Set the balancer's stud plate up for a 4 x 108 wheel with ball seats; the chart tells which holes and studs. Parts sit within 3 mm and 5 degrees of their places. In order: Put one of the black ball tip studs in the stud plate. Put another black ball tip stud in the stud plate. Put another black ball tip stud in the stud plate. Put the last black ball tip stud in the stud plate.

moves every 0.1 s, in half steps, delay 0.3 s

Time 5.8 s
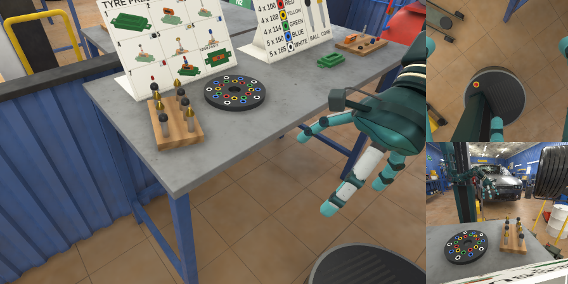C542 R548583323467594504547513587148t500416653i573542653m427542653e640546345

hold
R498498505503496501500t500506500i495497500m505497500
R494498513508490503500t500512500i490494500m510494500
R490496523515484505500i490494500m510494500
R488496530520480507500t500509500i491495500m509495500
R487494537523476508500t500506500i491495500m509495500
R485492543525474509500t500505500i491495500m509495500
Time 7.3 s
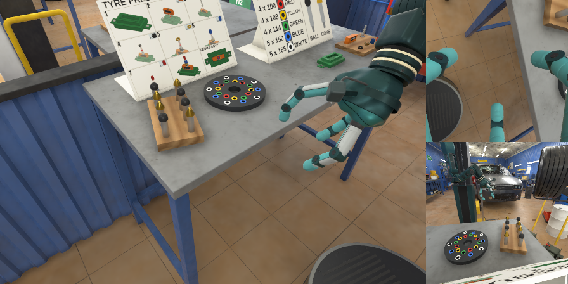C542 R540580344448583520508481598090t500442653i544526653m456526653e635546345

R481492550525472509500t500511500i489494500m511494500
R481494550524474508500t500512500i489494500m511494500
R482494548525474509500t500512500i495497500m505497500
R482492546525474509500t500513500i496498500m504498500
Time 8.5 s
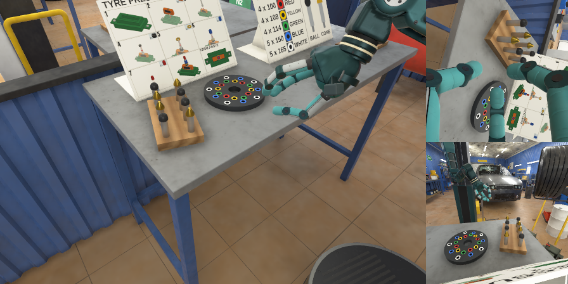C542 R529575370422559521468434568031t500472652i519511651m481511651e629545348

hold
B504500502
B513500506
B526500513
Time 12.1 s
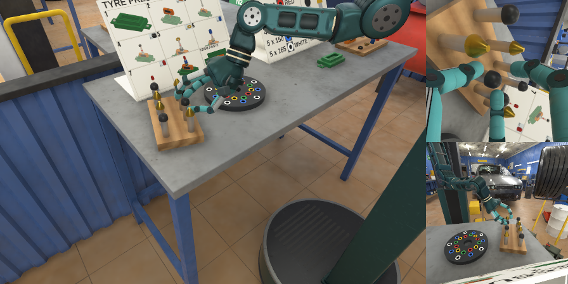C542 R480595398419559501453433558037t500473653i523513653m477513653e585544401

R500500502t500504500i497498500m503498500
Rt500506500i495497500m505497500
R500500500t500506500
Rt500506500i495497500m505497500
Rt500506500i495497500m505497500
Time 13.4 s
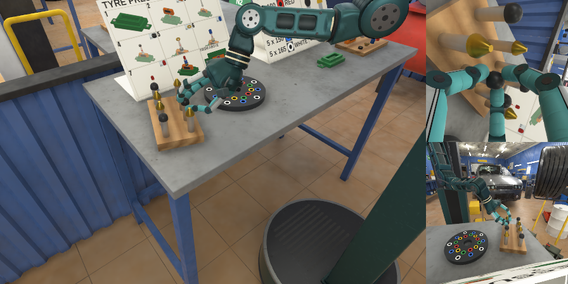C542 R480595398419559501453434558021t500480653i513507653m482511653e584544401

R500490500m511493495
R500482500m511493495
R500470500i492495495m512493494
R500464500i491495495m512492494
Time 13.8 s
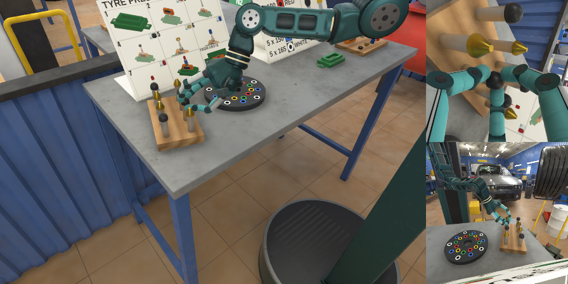C542 R480595398419559501453434558018t500482653i512507652m483510653e584544401

R500474500t500511495i490494494m513491493
Rt500512495i489493494m514491493
R500498500i488493493m515490492
Rm515490492
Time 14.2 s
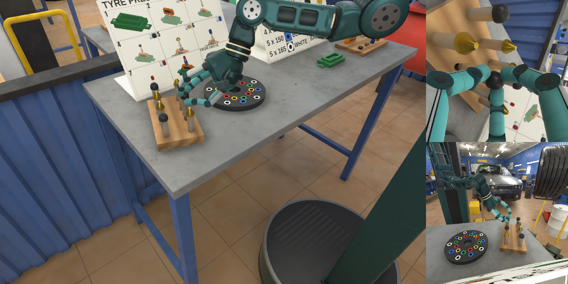C542 R480590398419559501452434558018t500482653i512507652m483510653e584544401

R500496502m515490492
R506492511500502500500m515490492
R514486524500504500500m514490492
R525486543500514498500m514490492
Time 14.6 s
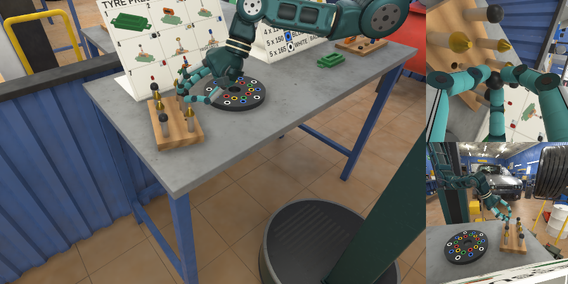C542 R480589398419559501453434558017t500482653i512507652m483510653e584544401

R531488558500526498500m514490492
R536494567502534498500m514490492
R537496571502538498500m514490492
R537498573502538498500m514490492
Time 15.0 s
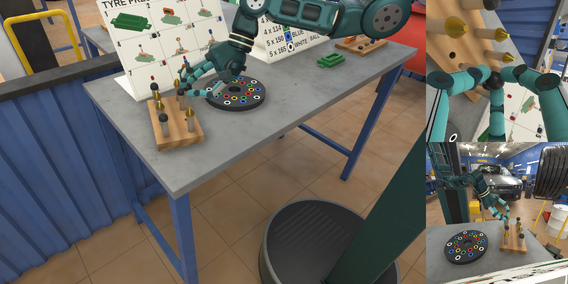C542 R483587403420559505455434560017t500482653i512507652m483510653e586544402

R537500573502538498500m514490492
R537502573502538498500i489493493m514490492
R537504573502538498500m514490492
R534510568502530498500m514490492
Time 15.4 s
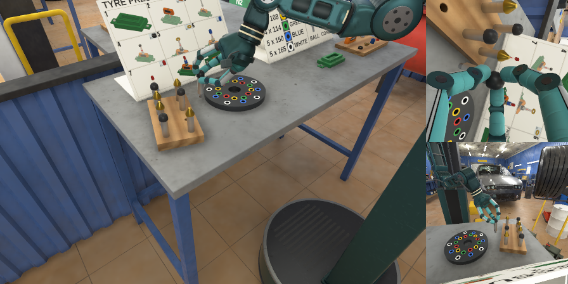C542 R490586418425561525470434569017t500482653i512507652m483510653e593545402

R531514560500522498500m514490493
R523520543500512498500m514489493
R514522524m514489493
R506514511502502500500m514489492
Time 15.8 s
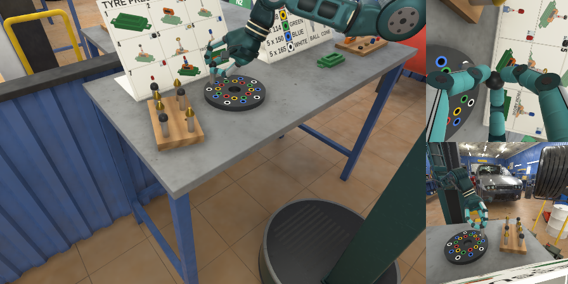C542 R498587434435562544488434574017t500482653i512507651m483510653e596545401

Rm514489492
Rm514489492
Rm514489492
R500500500m514489492
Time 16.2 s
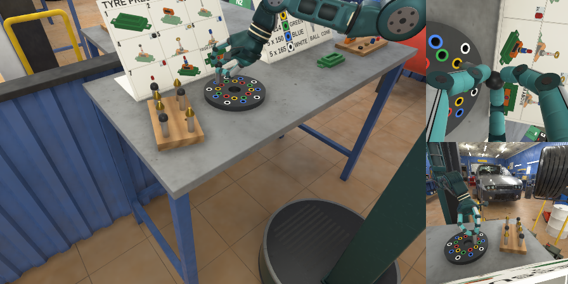C542 R502591441438562547491434575017t500482653i512507651m483510653e597545402

R500504498500500498500m514489492
R498508498499500496500m514489492
R498512498m514489492
R500512500m514488492
R500512500m514488492
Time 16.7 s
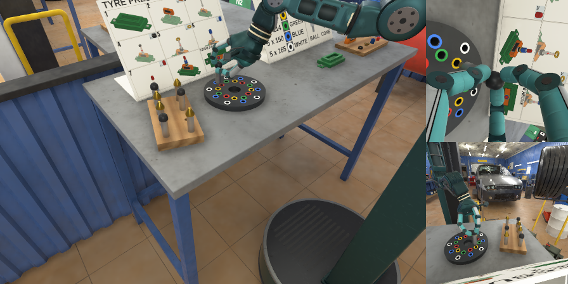C542 R502591441438562548491434575017t500482653i512507651m483510653e597545402

R500510500m513488492
R500510500m513488492
R502510500i489494494m513488492
R502512500m513488492
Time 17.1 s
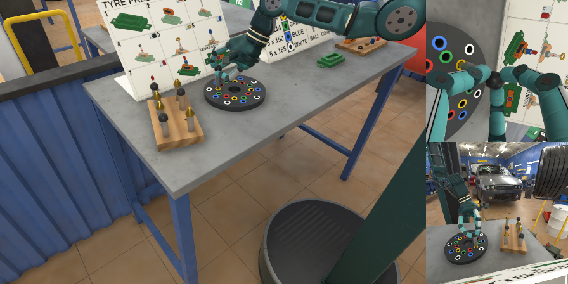C542 R501594441439563548490434575017t500482653i512507651m483510653e596545402

R500510498m513488492
R500506498m513488492
R500502500m513488492
Ri490494494m513488492
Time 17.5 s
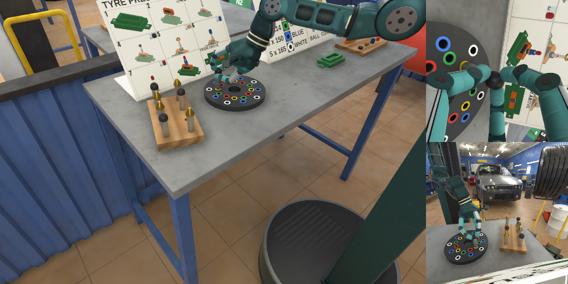C542 R501596441439563548490434575017t500482653i512507652m483510653e596545402

Rm513488492
Rt499510495i491495495m511490493
Rt500504498i496498498m505496497
Rt500499500i501500500m499500500
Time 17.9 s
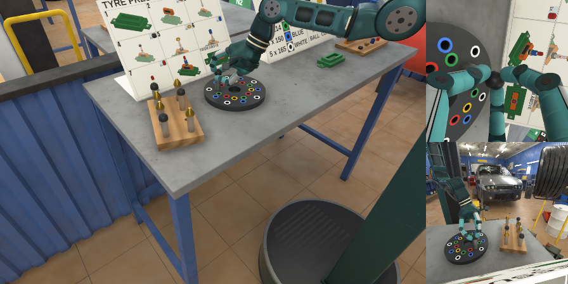C542 R501597441439563548491434575018t500482653i512507652m483510653e596545402

Rt500499500
Rt500498500i501501500m499501500
Rt500498500i502501500m498501500
Rt500496500i505503500m496502500
Rt500493500i509505500m494504500
Rm496502500
Ri506504501
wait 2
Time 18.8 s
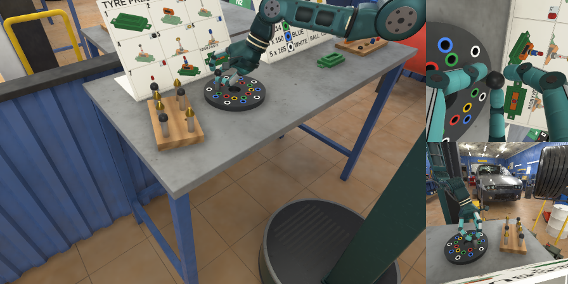C542 R501597441439563548491434575029t500476653i517510652m478512653e596545402

R500498500
R499480496
R498456488
R490440471500496500500
R481436452500490502500
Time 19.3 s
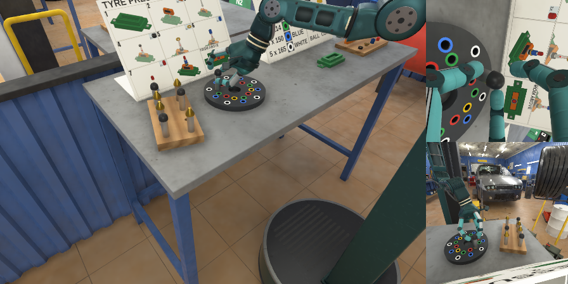C542 R501597441439563548491434575037t500473653i523513653m476514653e596545402

R472448431501484504500
R463466414499478506500
R460484405499474506500
R460494405499474506500
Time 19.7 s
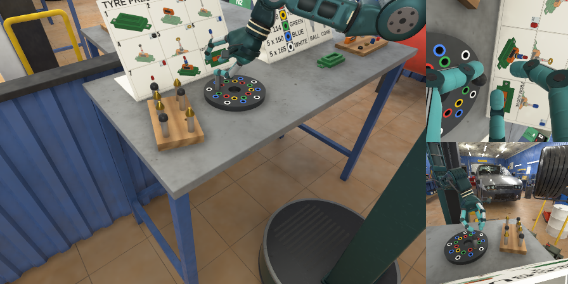C542 R499586435437563546488434574037t500473653i523513653m476514653e596545401

R466500420499474504500
R475500439499478504500
R485500466499486504500
hold
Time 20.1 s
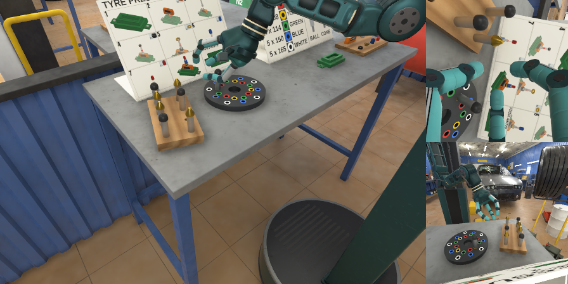C542 R491581415428560534479434572037t500473653i523513653m476514653e594545400

R500500500
hold
R500500500
R490508501500498500500
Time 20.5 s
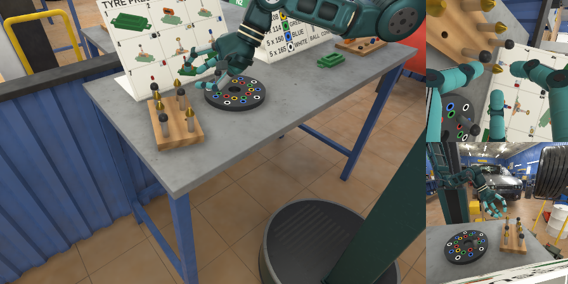C542 R487581407423559526473433569038t500473653i523513653m476514653e592545400

R477520505
R463530510
R459538512
R463540511
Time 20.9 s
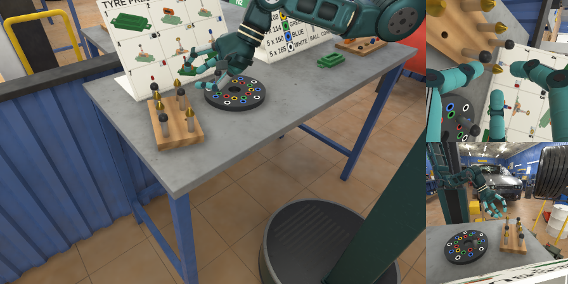C542 R487582407423559525472433569038t500473653i523513653m476514653e592545400

R471538508
R482532505
R492526503
R498518502
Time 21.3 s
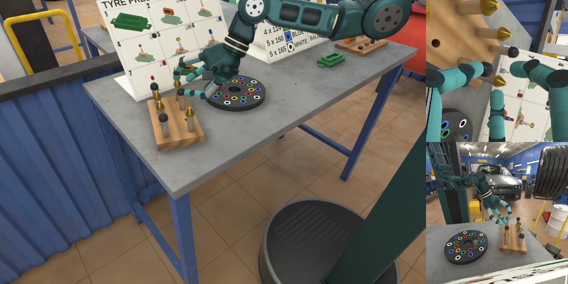C542 R479589409423558525472433569038t500473653i523513653m476514653e584544401

R497510505
hold
hold
Rt500503500i498499500m503498500
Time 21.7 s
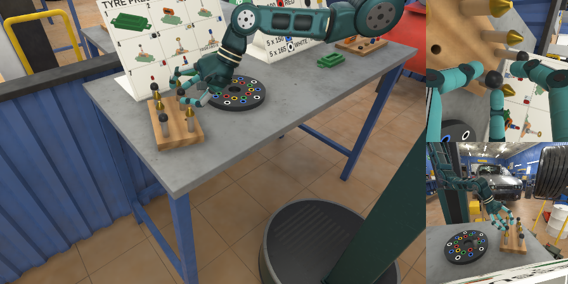C542 R476595410423558525472433569038t500473653i523513653m476514653e581543401

Rt500506500i495497500m506497500
hold
Rt500506500i495497500m506497500
Rt500506500i495497500m506497500
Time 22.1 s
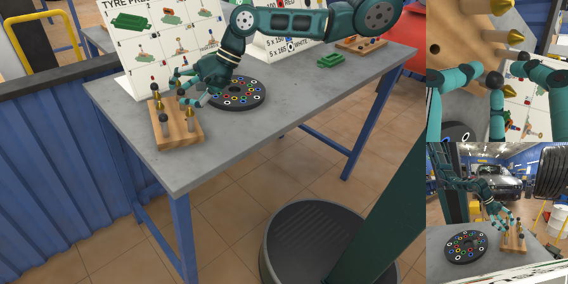C542 R476595410423558525472433569037t500473653i523513653m477513653e581543402

Rt500506500i495497500m506497500
Rt500501500i495497500m501499499
Rt500499499i497498499
Rt500506497i494497497m509495496
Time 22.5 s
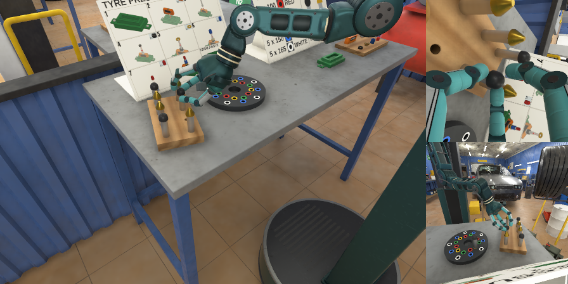C542 R476595410423559525472433569024t500480653i517510653m482510654e581543401

Rt500511496i491495495m514492494
Rt500510497i492496496m512493495
R500494500t500510496i491495495m512492494
R500484500i490494495
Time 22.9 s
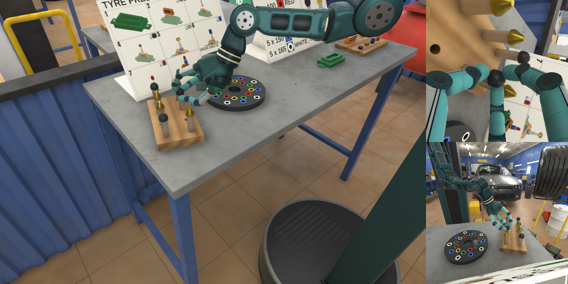C542 R476595410423558525472433569020t500481653i514508653m483510653e581543402

R500472500i490494494m513492493
R500464500m513492493
R500470500t500510496i489494494m514491493
Rt500511495i488493494m515490492
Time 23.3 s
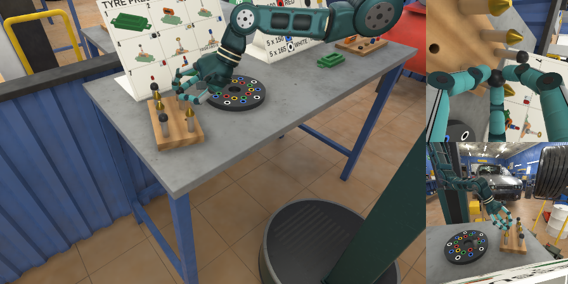C542 R476594410423559525472433569018t500483653i514508653m484509653e581543401

Rt500512494i487493493m516490491
Rm516490491
R500498500m516490491
R502476502m516490491
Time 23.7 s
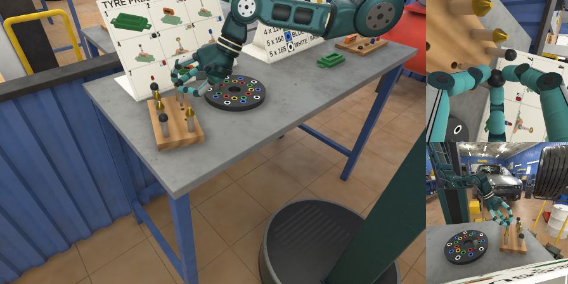C542 R476589410423559525472433569017t500483653i514508652m484509653e581543401

R507450505
R519432519500504500500
R534428535500510500500
R553442555500518500500
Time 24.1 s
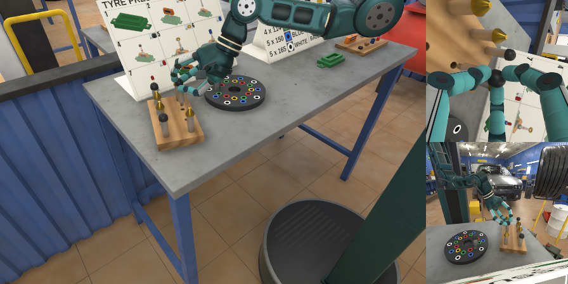C542 R476587410423559525472433569017t500483652i514508652m484509653e581543401

R567462569502524502500
R574480578502526502500
R576490580502528502500
R576498580502528502500m516489491
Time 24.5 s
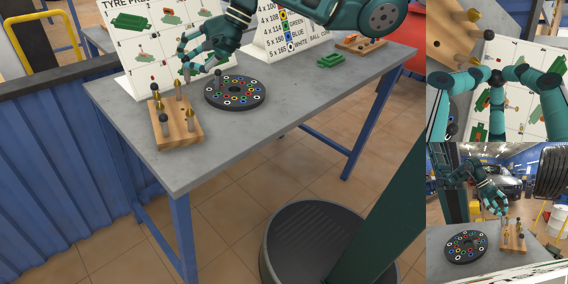C542 R483574417425559530477434571017t500483652i514508652m484509653e585544402

R576504580502528502500m516489491
R574518578502528500500m516489491
R569532573502526500500m516489491
R555554559502522500500m516489491
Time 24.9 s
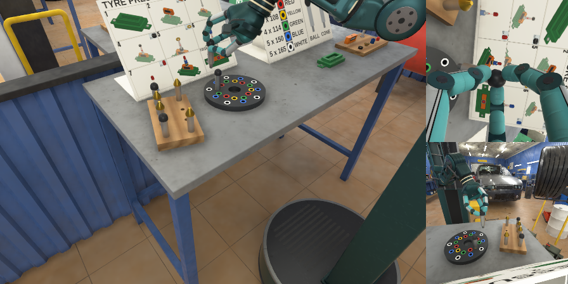C542 R499571434431558545491433573017t500483652i514508652m484509653e597545401

R541572543502516500500m516489491
R524576523m516489491
R511566508m516489491
R504540499500502500500m516489491
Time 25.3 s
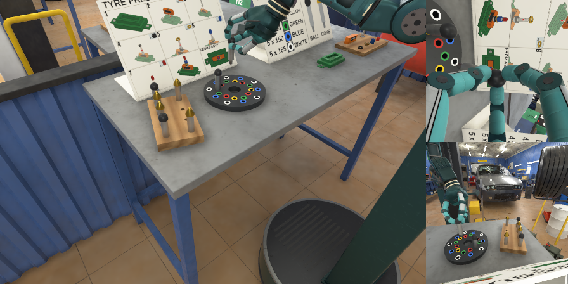C542 R513577450440557557505432573017t500483652i514508652m484509653e605546398

R500516498m516489491
Rm516489491
Ri487493493m516489491
Ri487493493m516489491
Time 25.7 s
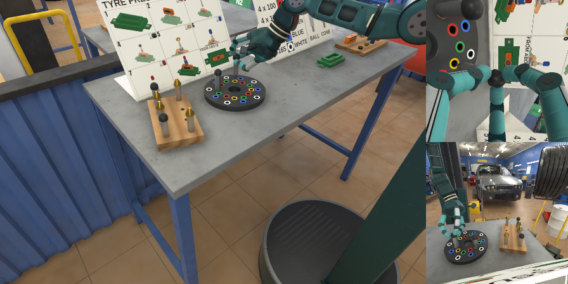C542 R517591453443557559507432573017t500483652i514508652m484509653e607545396

Ri487493493m516489491
R500500500i487493493m516489491
R500504500504500501500i487493493m516489491
R500510500i487493493m516489491
R500512498i487493493m516488491
R500512500i487493493m516488491
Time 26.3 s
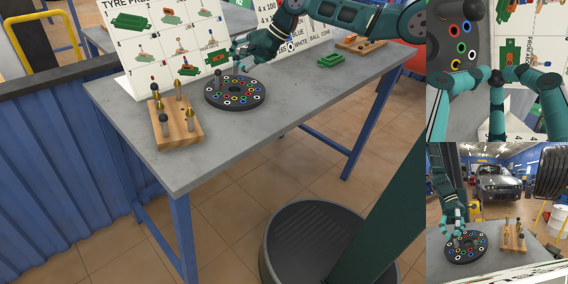C542 R517591453443557559508432573017t500483652i514508652m484509653e607545397

R500512500i487493493m516488491
R500512500i487493493m516488491
R500510500t499511495i487493493m515488491
R500510500t499511495i487493493m515488491
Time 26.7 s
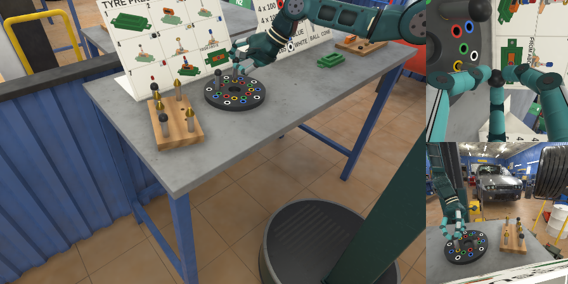C542 R516593453442555560508430571017t500483652i514508652m484509653e607545396

R500510500t499511495i487494493m516488491
R500508500t499511495i487494493m516488491
R500504500t499511495i487494493m516488491
Rt499511495i487494493m515488491
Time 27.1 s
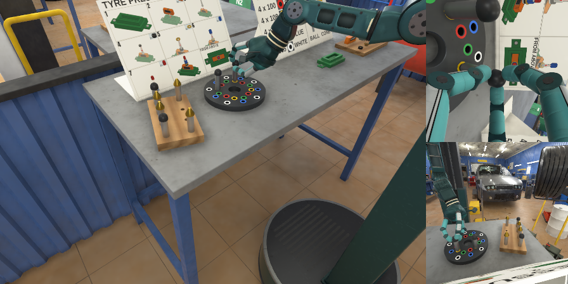C542 R516596453443555560508430571017t500483652i514508652m484509653e607545396

Rt499511495i487494493m516488491
Rt499511495i487494493m516488491
Rt500507497i491496496m510492495
Rt500502499i498499499m503498499
Rt500499500i501500500m499500500
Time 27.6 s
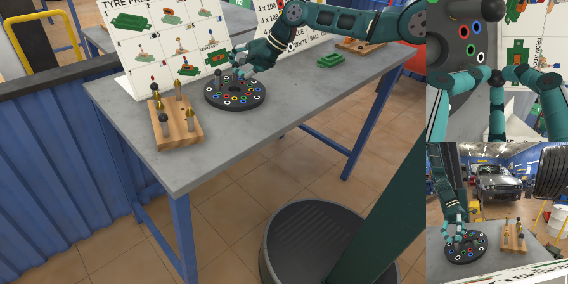C542 R516597453443555560508430571017t500483652i514508652m484509653e607545397

Rt500499500i501501500m499501500
Rt500498500i502501500m499501500
Rt500498500i502501500m498501500
Rt500493500i506503500m494504499
Rt500492500i508504500m493504499
Rm495503499
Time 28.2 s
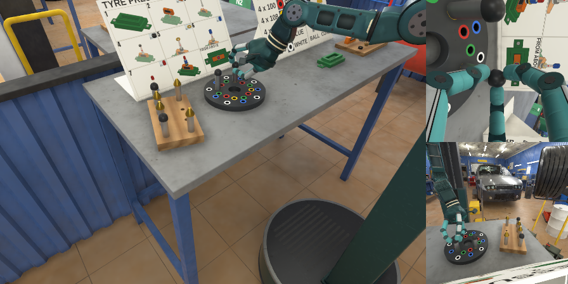C542 R516597453442555560508430571021t500481653i515509653m482510654e607545397

Rt500497500
hold
hold
R500494498
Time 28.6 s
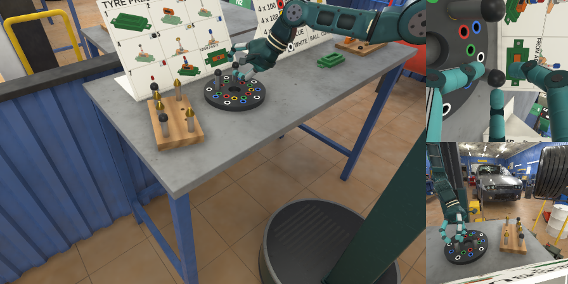C542 R516597453442555560508430571036t500473653i522513653m477513653e607545397

R497476496
R493456491502498500500
R479444483500496500500
R464442475500490498500
R446452465500478500500
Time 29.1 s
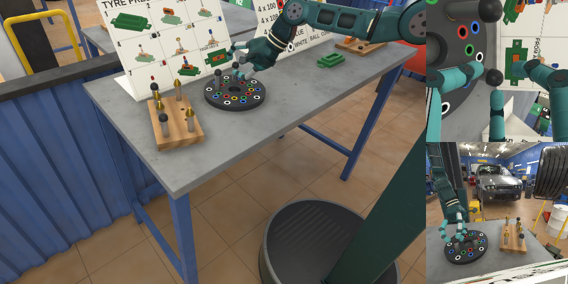C542 R516595453442555560508430571038t500472653i524514653m476514653e607545396

R435466455500468500500
R428480450498464500500
R426490448498462498500
R424498449498460498500
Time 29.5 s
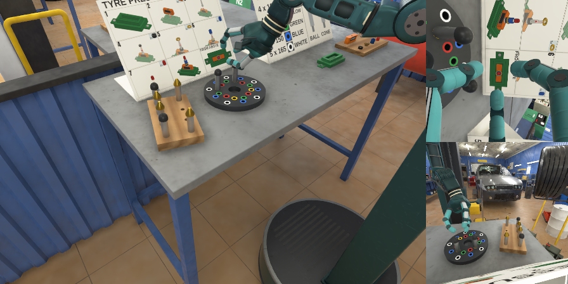C542 R509584447438555555502430572038t500472653i524514653m476514653e604546399

R424500449498460500500
R424500449498460500500
R426500448500460500500
R426500450500460500500
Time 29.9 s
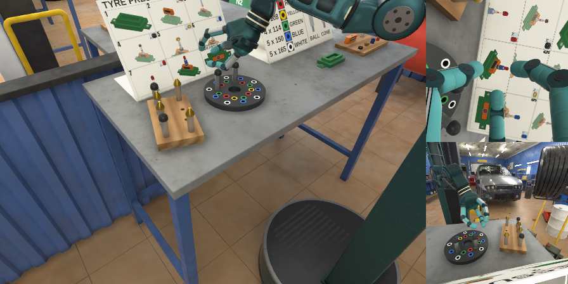C542 R493581436426556536482431570038t500472653i524514653m476514653e594545403

R433500455498462498500
R446498463498468498500
R464498477498476500500
R482500488498486500500
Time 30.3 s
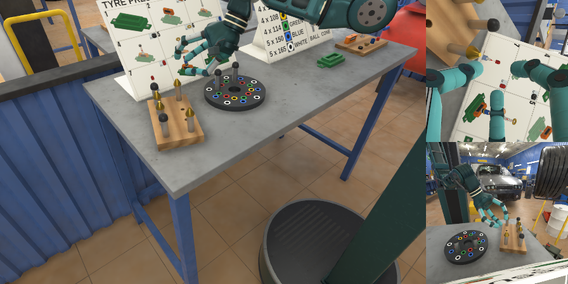C542 R477581424418556514463431562038t500472653i524514653m476514653e580542407

hold
hold
hold
R486510500
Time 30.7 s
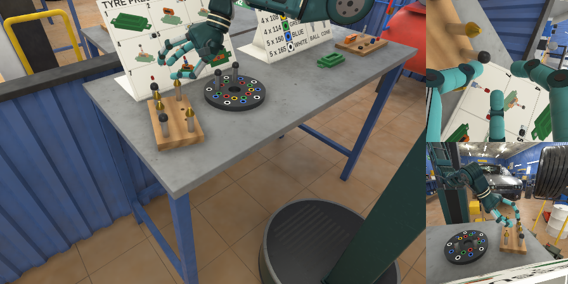C542 R468581418418557498452432555038t500472653i524514653m476514653e571539409

R471522498
R459532498
R457538498
R464540499
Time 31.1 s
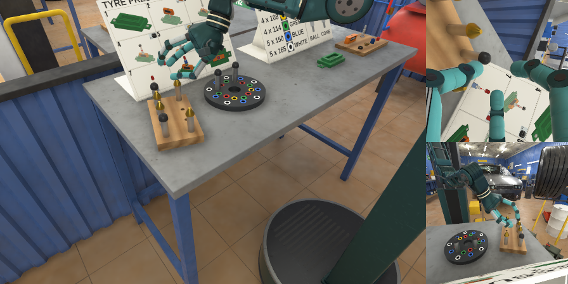C542 R468582418418557497452432555038t500472653i524514653m476514653e569538410

R473538498502500500500
R486532500
R494524501
R496516503
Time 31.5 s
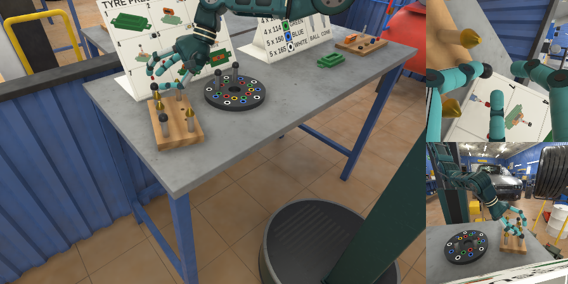C542 R459590418418557497452432555038t500472653i524514653m476514653e561534411

R496508503
R496504503
hold
hold
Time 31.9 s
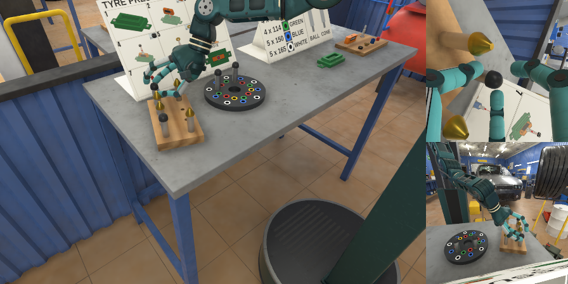C542 R457595418418557498452432555038t500472653i524514653m476514653e557532412

Rt500504500i497498500m503498500
Rt500506500i495497500m505497500
Rt500506500
Rt500506500i495497500m505497500
Rt500506500i495497500m505497500
